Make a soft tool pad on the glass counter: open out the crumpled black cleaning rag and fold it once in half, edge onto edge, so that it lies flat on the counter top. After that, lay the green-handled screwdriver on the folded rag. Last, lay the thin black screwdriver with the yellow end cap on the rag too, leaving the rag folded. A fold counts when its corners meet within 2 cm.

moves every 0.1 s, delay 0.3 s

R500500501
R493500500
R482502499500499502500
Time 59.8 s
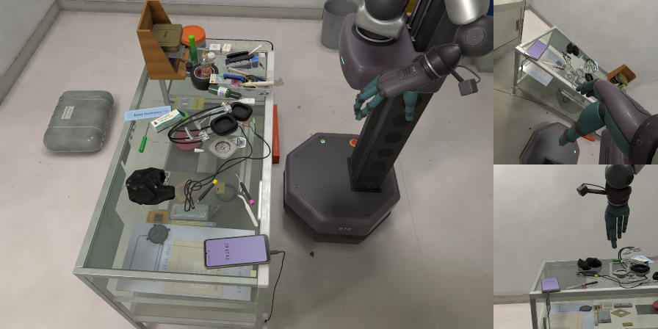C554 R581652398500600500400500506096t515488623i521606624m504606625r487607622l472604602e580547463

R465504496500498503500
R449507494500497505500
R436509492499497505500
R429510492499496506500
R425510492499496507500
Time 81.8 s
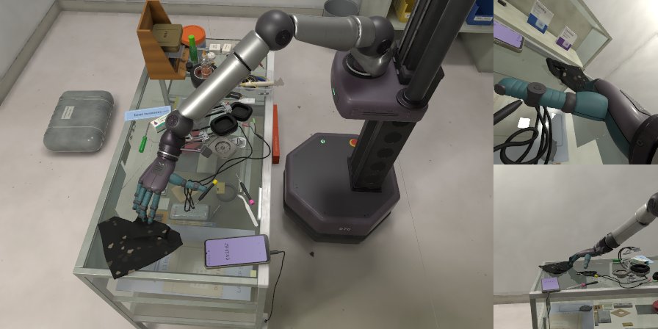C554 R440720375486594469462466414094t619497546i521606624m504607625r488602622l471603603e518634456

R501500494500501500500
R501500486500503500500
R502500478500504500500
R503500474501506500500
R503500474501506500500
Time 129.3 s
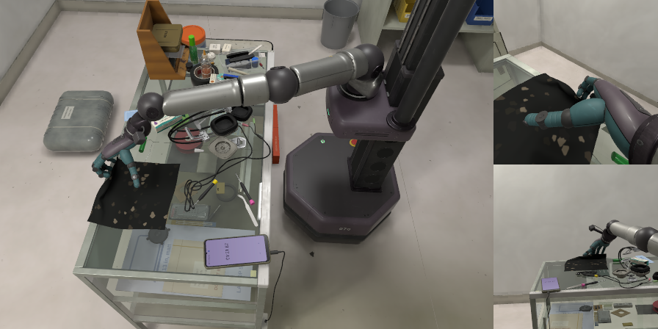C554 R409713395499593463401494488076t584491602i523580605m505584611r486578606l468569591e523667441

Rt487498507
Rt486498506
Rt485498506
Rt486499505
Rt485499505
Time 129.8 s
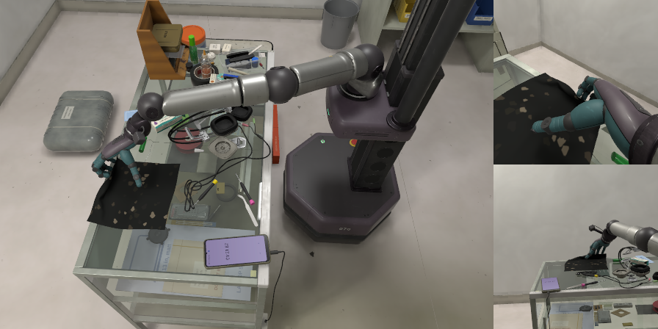C554 R409713395499593463401494488079t564487613i523580605m505584611r486578606l468569591e523667441

Rt485500504
Rt485500504
Rt485501503
hold
hold
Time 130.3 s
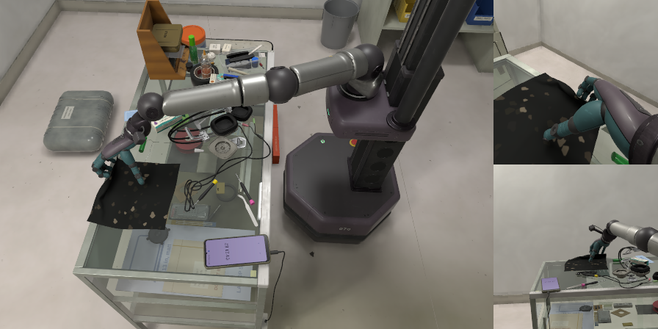C554 R409713395499593463401494488081t540486621i523580605m505584611r486578606l468569591e523667441

hold
hold
R502500501
hold
hold
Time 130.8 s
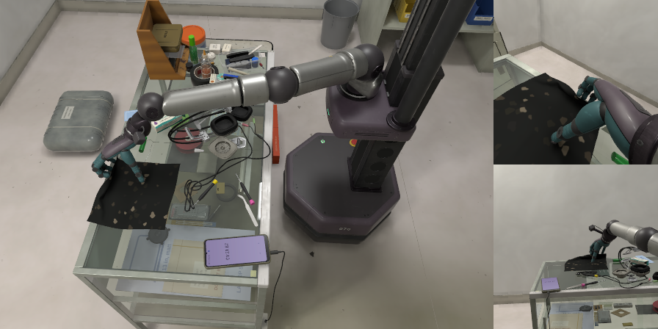C554 R409713395499593463401494488080t530487623i523580605m505584611r486578606l468569591e523667441

hold
hold
Rt493509502i499495503
Rt492515503
Rt493531504
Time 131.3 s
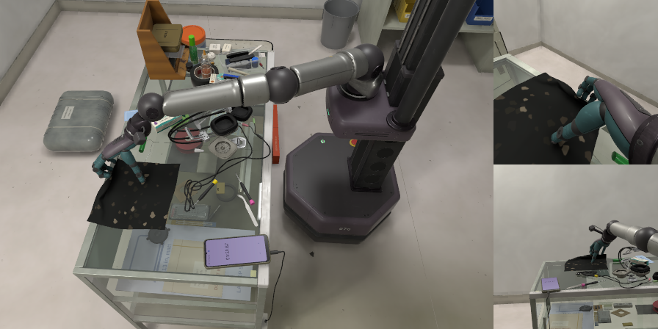C554 R409714395499593463401494488080t530487622i523580605m505584611r486578606l468569591e523667441

Rt496528502i499495502
Rt499527500i499495502
Rt498526497i499495502
Rt499524496i500495502
Rt502524494i500495502
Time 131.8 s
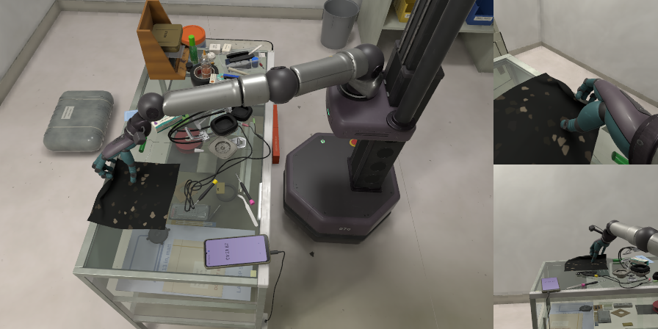C554 R409713395499593463401494488042t521521627i521573609m505584611r486578606l468569591e523667441

Rt503512497i500495502
Rt503504499i500496502
Rt501498500i500498502
Ri500500502
Rt500499500i500502502
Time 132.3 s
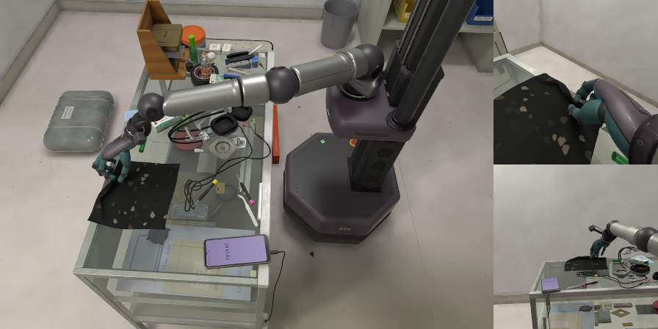C554 R409714395499593463401494488011t523548622i521565613m505584611r486578606l468569591e523667441

Ri500502502
Ri500502502
Ri500502502
R502497501i500502502
R504493501i500502502
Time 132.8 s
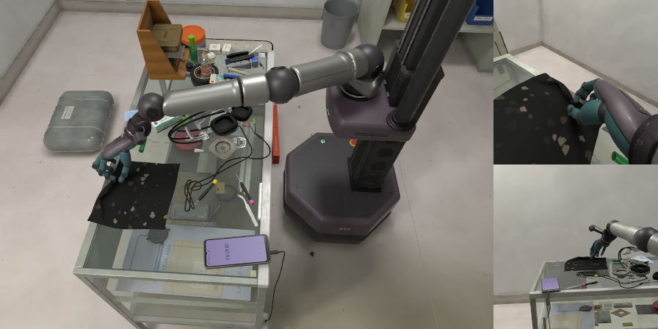C554 R409714395499593463401494488014t523546622i521567616m505584611r486578606l468569591e523667441

R507488500i500502502
R508486500i500503502
R507487501i500503502
R505491501i500503502
Ri500503502
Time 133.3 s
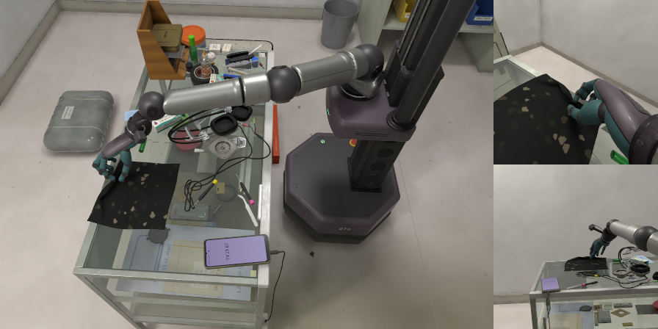C554 R411711395499593463401494488016t523546622i521571619m505584611r486578606l468569591e525664440

Ri500503502
Ri500503502
Ri500503502
Ri500504501
Ri500504501
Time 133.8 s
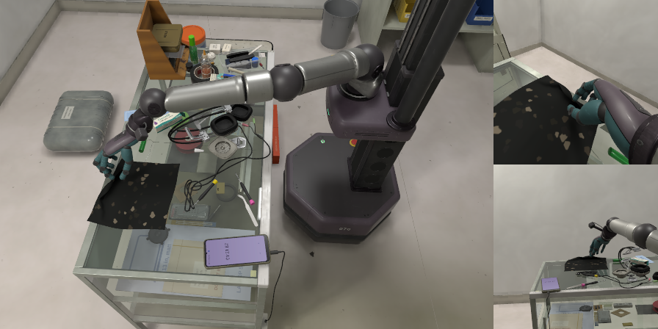C554 R412709395499593463401494488018t523546622i521576623m505584611r486578606l468569591e526662439

Ri500504501
Ri500503501
Ri500503501
hold
hold
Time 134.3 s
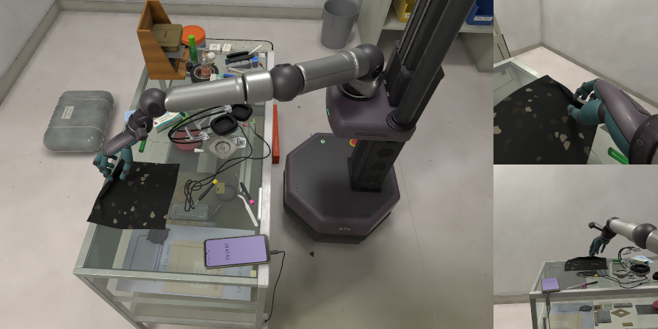C554 R412709395499593463401494488021t523546622i521582625m505584611r486578606l468569591e526662439

hold
hold
hold
hold
Rt507483503i499507500r501495503l499496502
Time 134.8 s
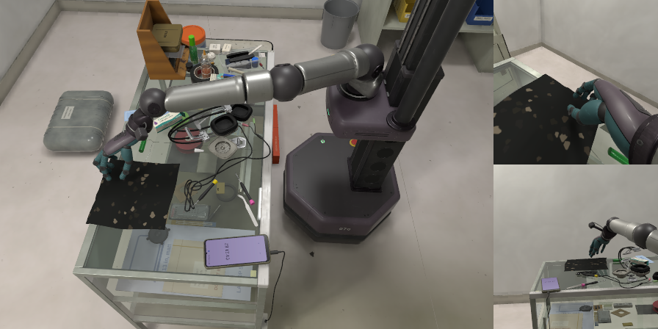C554 R412709395499593463401494488022t523546622i521584625m505584611r486578606l468569591e526662439

Rt508483502i499503501r502496503
Rt507474504i499502501
Rt506468501i500501501r501501503l499496502
Rt507469500i500503500r500502503
Rt507473497i500504500r500503503l498496502
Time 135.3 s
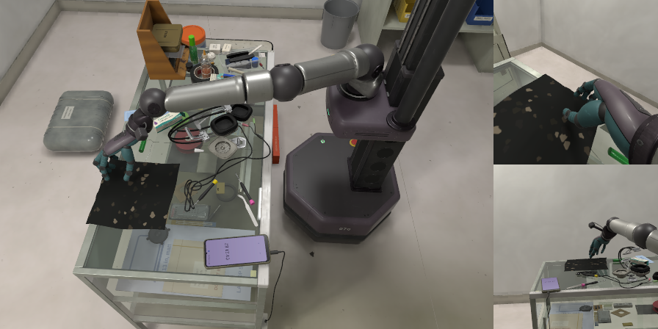C554 R412709395499593463401494488042t531529625i520588626m505584611r488574608l467565593e526662439

Rt509480495i500504500r500503502l498497501
Rt511487494r500503502l498498501
Rt512493495i500503500r500503502l497499501
Rt512497495i500503500r500503502l497499501
Rt511499496i500503500r500503502l497499501
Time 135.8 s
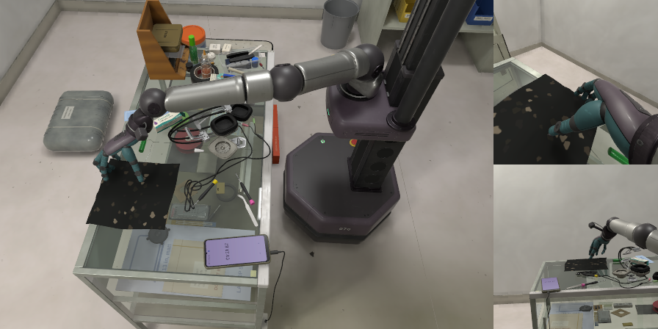C554 R412709395499593463401494488084t543489621i520593626m505584611r488579613l464560595e526662439

Rt511500496i500503500r500503502l497499501
Rt510501496i500504499r500503502l497499501
Rt511502495i500505499r500503502l497499501
R501499501t511502495i500505499r500503502l497499501
R498499500500502503500t510501495r500503502l497500501
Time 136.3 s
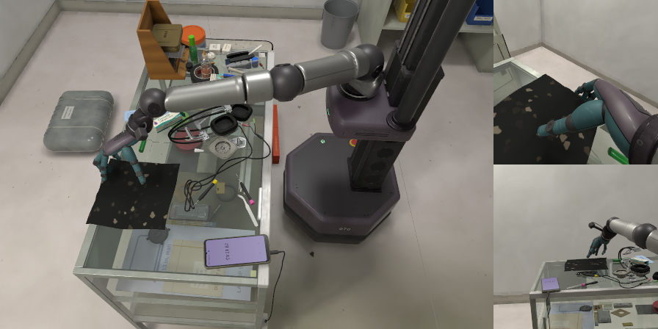C554 R412709395499593463401494488089t561487615i521598626m505584611r488583616l462561597e526662439

R495500498501505505500t509501495i500504499r500504502l497500501
R492500496502507507500t510502494r500504501l497500501
R491500495502508508500t510502494r500504501l497500501
R490500494503508508500t509502494r500504501l497500501
R491501495503507508500t509503493r500503501
